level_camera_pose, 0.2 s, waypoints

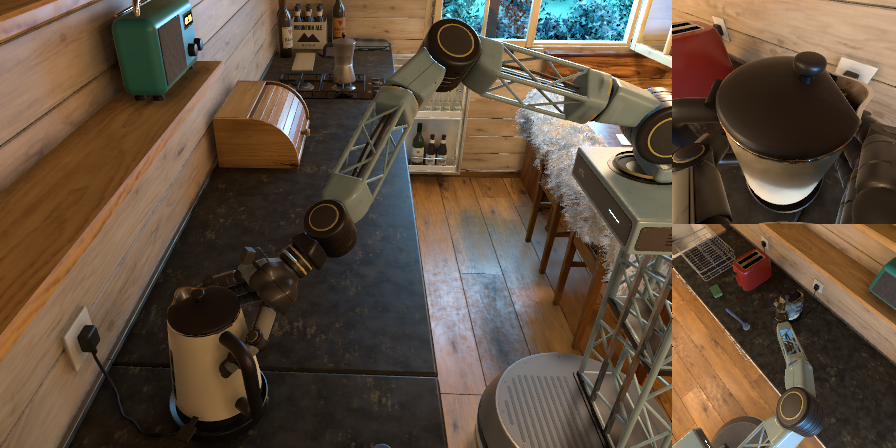R -213 660 673, -73 48 -49, -55 1 83, 123, tips 0 -71 177, 30 70 178, 0 75 178, -30 77 179. Camera 825, 0 54 84, 100 1 0
R447665418427548451445501583123t500500500i500500500m500500500r500500500

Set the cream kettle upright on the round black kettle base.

R447664419427548451445502583108t500530500i500484502m500484502r500484502
